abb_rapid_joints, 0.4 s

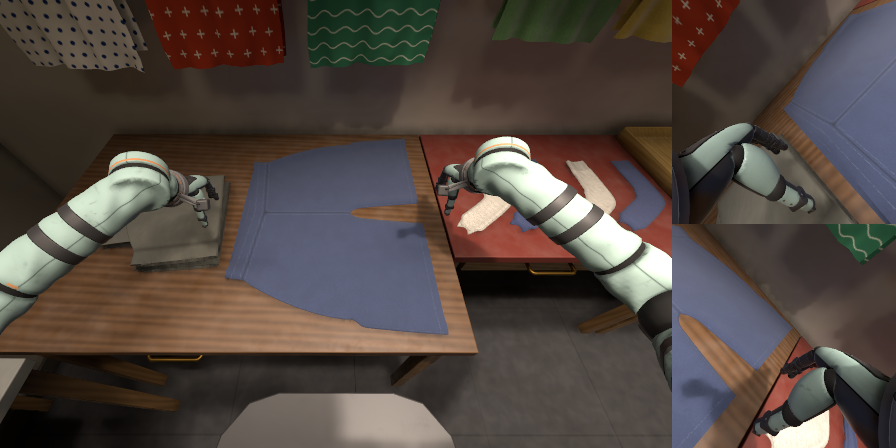R joints 44 50 -33 100 63 -89 70, 569 -245 877, -1 0 -100, 100 0 -1, 65, tips 13 3 106, 18 78 107, 3 83 105. L joints 37 56 -29 107 64 -86 68, 539 283 873, -1 0 -100, -100 0 1, 66, tips 13 -2 106, 18 -78 107, 4 -83 105. Torso joints 238. Base. Head 0 46. Camera 140 0 1355, 60 0 -80, 0 -100 0
T_ROB_R: MoveAbsJ [44.3,49.8,-33.3,100.5,63.0,-88.8,70.0], vmax, fine, tool0;
T_ROB_R: g_MoveTo 65.0;
T_ROB_R: Set_thumb [12.9,2.8,106.2];
T_ROB_R: Set_index [17.5,78.3,107.2];
T_ROB_R: Set_middle [3.5,82.5,105.5];
T_ROB_L: MoveAbsJ [36.7,56.2,-28.8,106.6,64.4,-85.7,67.7], vmax, fine, tool0;
T_ROB_L: g_MoveTo 65.9;
T_ROB_L: Set_thumb [12.8,-2.1,106.3];
T_ROB_L: Set_index [17.5,-78.2,107.3];
T_ROB_L: Set_middle [3.5,-82.9,105.3];
Set_torso [238.4];
Set_base [0.0,0.0,0.0];
Set_head [0.1,45.9];

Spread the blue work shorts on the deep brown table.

T_ROB_R: MoveAbsJ [51.2,43.5,-35.2,87.2,60.7,-84.7,64.1], vmax, fine, tool0;
T_ROB_R: g_MoveTo 65.1;
T_ROB_R: Set_thumb [12.9,0.9,104.2];
T_ROB_R: Set_index [17.7,82.9,105.2];
T_ROB_R: Set_middle [3.5,77.7,105.5];
T_ROB_L: MoveAbsJ [46.3,47.3,-32.7,94.0,61.7,-85.8,65.2], vmax, fine, tool0;
T_ROB_L: g_MoveTo 65.7;
T_ROB_L: Set_thumb [12.8,-0.3,104.6];
T_ROB_L: Set_index [17.7,-82.8,105.2];
T_ROB_L: Set_middle [3.5,-77.7,105.3];
Set_head [0.0,45.8];
